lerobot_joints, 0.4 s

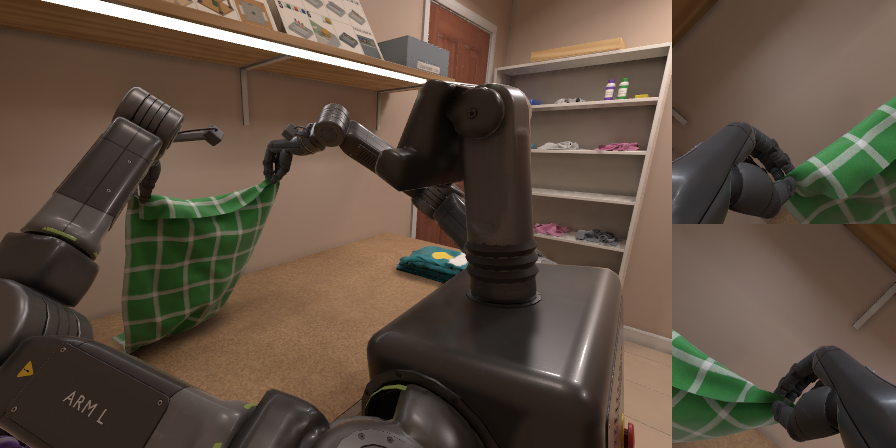R joints 120 36 -72 83 60 -75 42, 658 -178 375, 45 3 -89, 89 7 45, 0, tips 16 43 122, 20 58 125, 5 58 125, -13 53 122, -28 55 110. L joints 108 26 -53 82 47 -85 37, 662 129 364, 44 -5 -90, -89 10 -44, 0, tips 16 -43 122, 21 -58 125, 5 -58 124, -12 -55 122, -28 -56 109. Torso joints 183. Base. Camera -28 348 468, 65 -72 -24, -75 -67 0
{"right_j1.pos": 120.4, "right_j2.pos": 36.1, "right_j3.pos": -71.6, "right_j4.pos": 83.2, "right_j5.pos": 60.0, "right_j6.pos": -75.3, "right_j7.pos": 42.4, "right_grip.pos": 0, "right_thumb_x.pos": 16.2, "right_thumb_y.pos": 43.2, "right_thumb_z.pos": 121.9, "right_index_x.pos": 20.5, "right_index_y.pos": 58.1, "right_index_z.pos": 125.2, "right_middle_x.pos": 4.6, "right_middle_y.pos": 57.9, "right_middle_z.pos": 124.9, "right_ring_x.pos": -12.5, "right_ring_y.pos": 53.3, "right_ring_z.pos": 121.7, "right_little_x.pos": -27.7, "right_little_y.pos": 55.2, "right_little_z.pos": 109.6, "left_j1.pos": 108.3, "left_j2.pos": 25.6, "left_j3.pos": -53.0, "left_j4.pos": 81.9, "left_j5.pos": 47.0, "left_j6.pos": -84.7, "left_j7.pos": 37.5, "left_grip.pos": 0, "left_thumb_x.pos": 16.2, "left_thumb_y.pos": -43.3, "left_thumb_z.pos": 121.6, "left_index_x.pos": 21.2, "left_index_y.pos": -57.8, "left_index_z.pos": 125.1, "left_middle_x.pos": 4.6, "left_middle_y.pos": -58.2, "left_middle_z.pos": 124.0, "left_ring_x.pos": -12.3, "left_ring_y.pos": -54.6, "left_ring_z.pos": 121.9, "left_little_x.pos": -27.8, "left_little_y.pos": -56.0, "left_little_z.pos": 109.4, "t1.pos": 183.3, "forward.pos": 0.0, "left.pos": 0.0, "turn_left.pos": 0.0}

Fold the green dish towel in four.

{"right_j1.pos": 124.9, "right_j2.pos": 32.7, "right_j3.pos": -71.1, "right_j4.pos": 75.6, "right_j5.pos": 59.5, "right_j6.pos": -72.6, "right_j7.pos": 38.6, "right_grip.pos": 0, "right_thumb_x.pos": 16.5, "right_thumb_y.pos": 53.0, "right_thumb_z.pos": 118.0, "right_index_x.pos": 20.2, "right_index_y.pos": 49.8, "right_index_z.pos": 122.1, "right_middle_x.pos": 4.7, "right_middle_y.pos": 54.2, "right_middle_z.pos": 123.3, "right_ring_x.pos": -12.5, "right_ring_y.pos": 53.3, "right_ring_z.pos": 121.7, "right_little_x.pos": -27.7, "right_little_y.pos": 55.2, "right_little_z.pos": 109.6, "left_j1.pos": 113.6, "left_j2.pos": 22.6, "left_j3.pos": -51.3, "left_j4.pos": 74.1, "left_j5.pos": 45.5, "left_j6.pos": -81.2, "left_j7.pos": 33.4, "left_grip.pos": 0, "left_thumb_x.pos": 16.4, "left_thumb_y.pos": -51.9, "left_thumb_z.pos": 118.5, "left_index_x.pos": 20.9, "left_index_y.pos": -50.6, "left_index_z.pos": 122.6, "left_middle_x.pos": 4.6, "left_middle_y.pos": -56.7, "left_middle_z.pos": 123.7, "left_ring_x.pos": -12.3, "left_ring_y.pos": -54.5, "left_ring_z.pos": 121.9, "left_little_x.pos": -27.8, "left_little_y.pos": -56.0, "left_little_z.pos": 109.4, "t1.pos": 184.5, "forward.pos": 0.0, "left.pos": 0.0, "turn_left.pos": 0.0}
